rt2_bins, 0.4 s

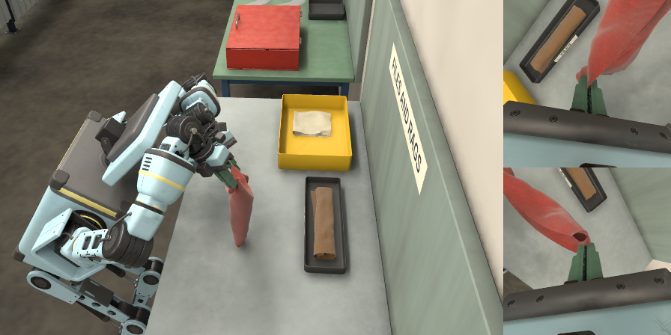R 536 -172 373, 51 4 -86, 80 -38 46, 2. L 518 29 246, 56 -20 -80, -76 -51 -41, 3. Base. Camera 704 -1144 1276, -9 75 -65, 100 9 -3

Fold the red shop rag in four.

0 129 137 119 109 127 151 242 133 162 156 162 131 103 255 128 128 128
